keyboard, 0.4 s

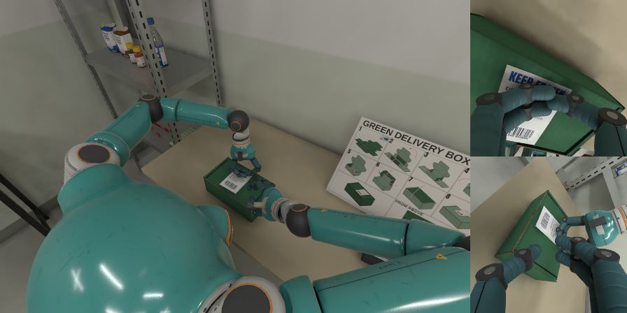R 10 623 471, -44 51 73, 16 -76 63, 17, tips 0 -18 146, 12 16 146, -12 16 146. L -9 709 624, 7 99 -14, 97 -10 -24, 0, tips 0 7 128, 12 -1 127, -12 -3 130. Base. Camera 1573, -5 70 72, 100 7 0

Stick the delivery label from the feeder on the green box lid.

R> d58 r23 s37 x1 L> a27 r13 s26 i3 e2 l1
